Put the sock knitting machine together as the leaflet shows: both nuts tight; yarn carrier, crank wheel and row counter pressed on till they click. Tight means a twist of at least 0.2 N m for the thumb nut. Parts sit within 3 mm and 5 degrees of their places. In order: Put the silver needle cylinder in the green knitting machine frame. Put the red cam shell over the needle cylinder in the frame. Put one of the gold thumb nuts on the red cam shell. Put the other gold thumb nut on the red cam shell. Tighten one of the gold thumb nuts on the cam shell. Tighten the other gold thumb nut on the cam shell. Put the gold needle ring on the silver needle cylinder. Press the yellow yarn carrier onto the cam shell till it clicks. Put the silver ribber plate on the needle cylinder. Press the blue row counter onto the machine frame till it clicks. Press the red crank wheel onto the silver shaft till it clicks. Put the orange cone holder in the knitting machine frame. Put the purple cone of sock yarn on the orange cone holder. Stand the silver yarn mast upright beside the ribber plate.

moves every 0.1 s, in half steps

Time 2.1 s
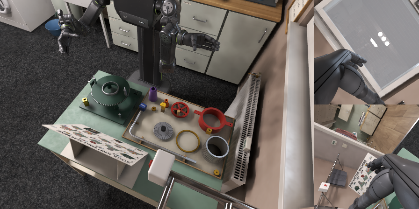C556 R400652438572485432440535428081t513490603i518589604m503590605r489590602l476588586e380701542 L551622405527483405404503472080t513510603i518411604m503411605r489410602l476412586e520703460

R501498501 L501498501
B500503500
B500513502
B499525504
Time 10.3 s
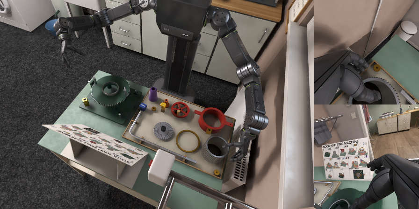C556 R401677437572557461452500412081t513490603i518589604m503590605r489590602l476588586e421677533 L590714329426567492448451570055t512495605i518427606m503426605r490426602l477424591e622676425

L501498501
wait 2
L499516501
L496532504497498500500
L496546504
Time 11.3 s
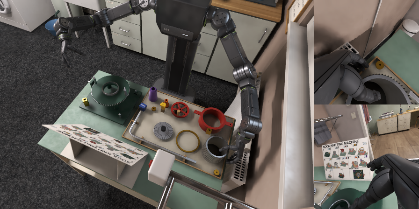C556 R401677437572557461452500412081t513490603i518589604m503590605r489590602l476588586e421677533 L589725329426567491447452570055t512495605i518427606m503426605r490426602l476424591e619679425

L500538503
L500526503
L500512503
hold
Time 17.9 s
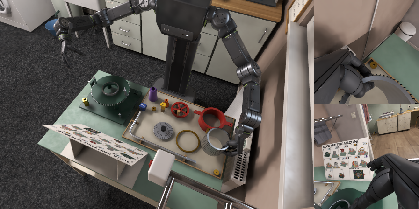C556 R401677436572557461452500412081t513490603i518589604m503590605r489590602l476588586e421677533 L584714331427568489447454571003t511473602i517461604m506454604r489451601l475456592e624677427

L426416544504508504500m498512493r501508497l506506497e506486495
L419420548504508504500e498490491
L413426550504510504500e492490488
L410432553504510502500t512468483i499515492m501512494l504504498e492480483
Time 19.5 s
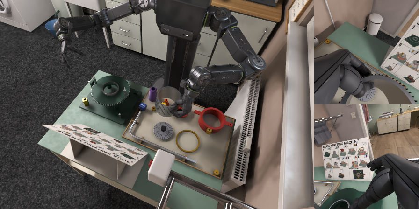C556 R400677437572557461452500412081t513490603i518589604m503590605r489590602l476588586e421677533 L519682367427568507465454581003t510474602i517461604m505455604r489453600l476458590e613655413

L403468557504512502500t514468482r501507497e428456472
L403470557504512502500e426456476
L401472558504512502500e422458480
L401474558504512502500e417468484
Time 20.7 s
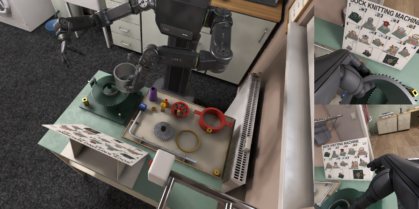C556 R400678437572557461452500412081t513490603i518589604m503590605r489590602l476588586e421677533 L466676396430568522482454587003t511474602i517461604m505455604r490453600l477458590e568640409

L406512554504510502500e405510530
L410520553506510503500e409518535
L422532548506508503500e418520535
L433540543504506502500
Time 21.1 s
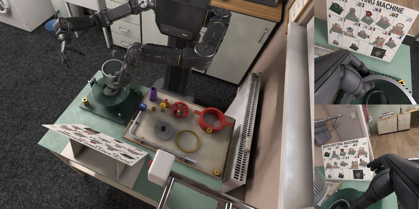C556 R400677437572557461452500412081t513490603i518589604m503590605r489590602l476588586e421677533 L449680405432568527488453588003t511474602i517461604m505455604r490453600l477458590e552643414

L449546533504504502500i499515491m499512492l502504499
L462550524
L478550518
L488548511i499515492m500512493l502504499
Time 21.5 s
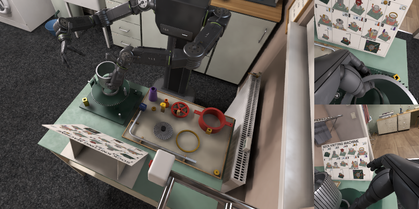C556 R400677437572557461452500412081t513490603i518589604m503590605r489590602l476588586e421677533 L440690410432568528490453588003t511473602i517461604m504454604r490453600l476460591e544648419

L498540507
L501532504m501511494
L504516502i499515491m502509495l502502499
Lm502510495
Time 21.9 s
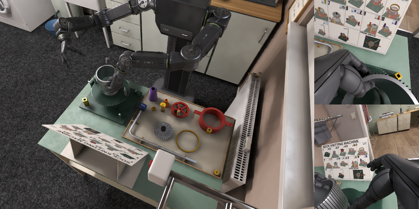C556 R400677437572557461452500412081t513490603i518589604m503590605r489590602l476588586e421677533 L439697411432568528490453588004t512473602i517460604m504454604r490454600l476460591e542652421

Lm501512493
hold
L507492502506500500500m499513492
Lm497514491
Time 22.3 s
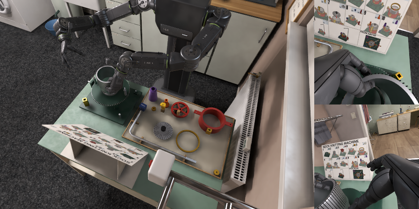C556 R400677437572557461452500412081t513490603i518589604m503590605r489590602l476588586e421677533 L439697411432568528489453588003t512473602i517460604m507455603r490453600l476460591e542652421

L506496503504500499500
L504500504500500497500m499512493l503503499
L505506506497500494500m500511494
L504506504495500494500m499512493
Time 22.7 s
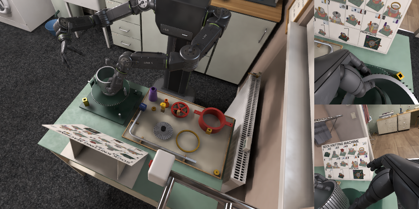C556 R400677437572557461452500412081t513490603i518589604m503590605r489590602l476588586e421677533 L439699411433570526489455589003t513473602i517460604m506455603r490454600l476461591e542652421

L504504504495500494500m498513492l503502498
L504502504496500496500m500512494
hold
Lm501511494l503502499
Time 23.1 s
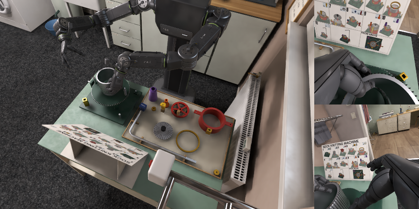C556 R400677437572557461452500412081t513490603i518589604m503590605r489590602l476588586e421677533 L438701411436573523487461591004t512473602i517460604m501453604r490455600l477462590e540652422

Lm503509495l502502499
hold
Li498516491m502511494l500501499
Lm501512493l500501500
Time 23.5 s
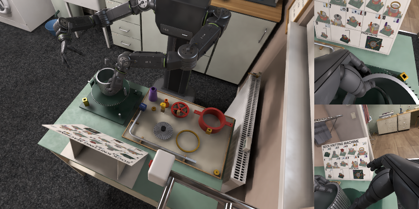C556 R400677437572557461452500412081t513490603i518589604m503590605r489590602l476588586e421677533 L438701411436573523487461591004t513473602i517460604m503453604r490454600l478462590e540652423

hold
L508490503
Li498515492m502512494l500501500
L508490503
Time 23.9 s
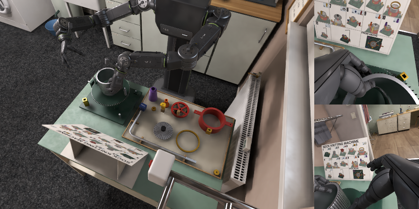C556 R400677437572557461452500412081t513490603i518589604m503590605r489590602l476588586e421677533 L439701411436573523487461591004t513473602i518460604m501453604r490455600l477462590e540652422

hold
Li498517490m503512494l499500500
hold
hold
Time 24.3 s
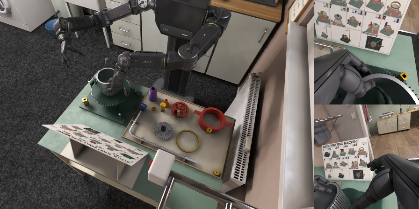C556 R400677437572557461452500412081t513490603i518589604m503590605r489590602l476588586e421677533 L439701411436573523487461591004t513473602i518460604m502452605r490454600l477461590e540652422

L507492502t511469483i498516491m502513493l498501500
L507494502503500500500
L507494502500500500500
L507496502497500500500e496514504
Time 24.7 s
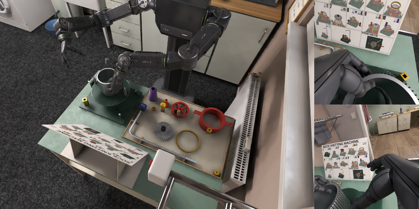C556 R400677437572557461452500412081t513490603i518589604m503590605r489590602l476588586e421677533 L439701411436574522487462591004t513473602i517460604m501452605r490454600l477461591e540652422

L507496502
L506498503501500501500
L506500503e496518504
L506500503
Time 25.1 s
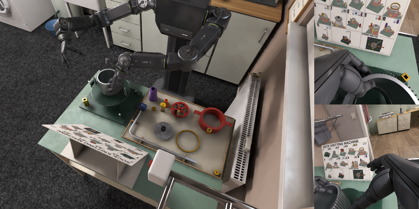C556 R400677437572557461452500412081t513490603i518589604m503590605r489590602l476588586e421677533 L439702411436574520487464592004t513473602i517460604m501452605r490454600l477461591e540655423

L507500502
L507500502
L507502502t510469483m503514492r500504498l498501499
L507504502
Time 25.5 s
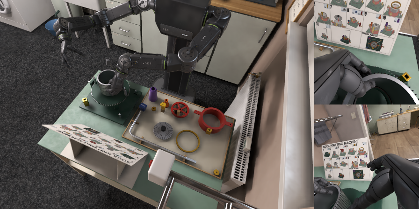C556 R400677437572557461452500412081t513490603i518589604m503590605r489590602l476588586e421677533 L439704411436574520487464592004t513473602i517460604m503452605r490454600l477460591e540657423

L507504502t510468483i498517491m502515491l500498501
L506502500m498515491l501500501
L506502500
L506500503t511468482i498516491m501514492l501500500
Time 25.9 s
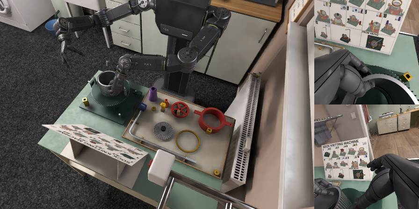C556 R400677437572557461452500412081t513490603i518589604m503590605r489590602l476588586e421677533 L439706411436574520487464592004t512473603i518460604m503453604r489454599l477459591e540658423

L507500505
hold
L506498503
hold
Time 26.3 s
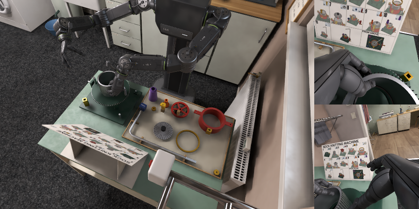C556 R400677437572557461452500412081t513490603i518589604m503590605r489590602l476588586e421677533 L439706411436574520487464592004t514473603i518460605m505454604r489454599l477459591e540658423

L506492503
hold
Li498517490m500514491
hold
hold
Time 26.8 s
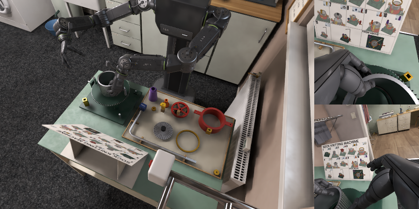C556 R400677437572557461452500412081t513490603i518589604m503590605r489590602l476588586e421677533 L439706411436574520487464592004t513473602i517460604m502453604r489454599l477459591e540658424

Lt510468482m502513492r501503499
L507490502
L507492502506500500500
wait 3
Lt509469483
hold
hold
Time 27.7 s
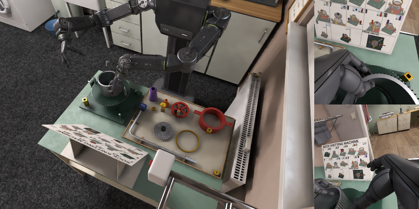C556 R400677437572557461452500412081t513490603i518589604m503590605r489590602l476588586e421677533 L439706411436574520486464592004t512473602i517460604m501452604r490454600l477459591e540658424

L504496502499500501500t508473488i499514493m503512494
Lt503489497i500505498m502504498r500501500
Lt500501500i500499500m500499500r500499500
Lt500501500m499498500l500498500
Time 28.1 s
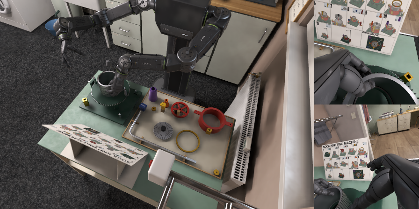C556 R400677437572557461452500412081t513490603i518589604m503590605r489590602l476588586e421677533 L439706411436575518486465593007t512474603i518458605m501452604r489454600l477459591e540658424

Lt500502499i500499499m499497500r500498500l500497500
Lt500502499i500498499m499497500r500497500l500497500
L504500502t500504500i500494500m499495500r500494501l500495500
Lt500510501i500483501m500490501r500491501l499484500
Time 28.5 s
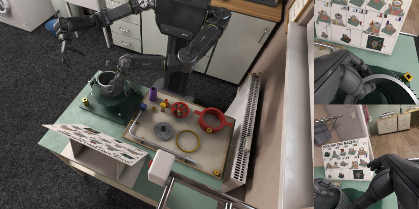C556 R400677437572557461452500412081t513490603i518589604m503590605r489590602l476588586e421677533 L439705411436574519487464592015t512478602i518453604m500447604r489449600l477454591e540658424

Lt500514502i500479501m502485501r499486502l499477501
Lt501514502i500479501m502486501r499483502l499481501
Lt501508501m502490500r500486501l500486500
Li500494500r501492500l501492499
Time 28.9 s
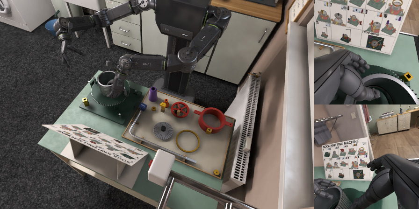C556 R400677437572557461452500412081t513490603i518589604m503590605r489590602l476588586e421677533 L439706411436574519487464592049t513492605i518430606m502431605r489431602l476430592e540658424

Lm501497500
hold
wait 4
L501496501
L503478503
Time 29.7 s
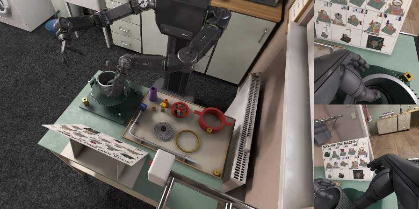C556 R400677437572557461452500412081t513490603i518589604m503590605r489590602l476588586e421677533 L439705411436574519487464592050t513493604i518430605m503429605r489429602l477427592e540658424

L503456503
L506432503
L507416502
L513416499e512454486
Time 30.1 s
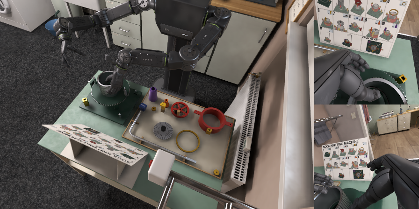C556 R400677437572557461452500412081t513490603i518589604m503590605r489590602l476588586e421677533 L440694411436574519487464592050t513493604i518430605m503429605r490429602l477427592e541654422

L519422497e511448485
L516448496e509458489
L510472499e504480496
Le500492500
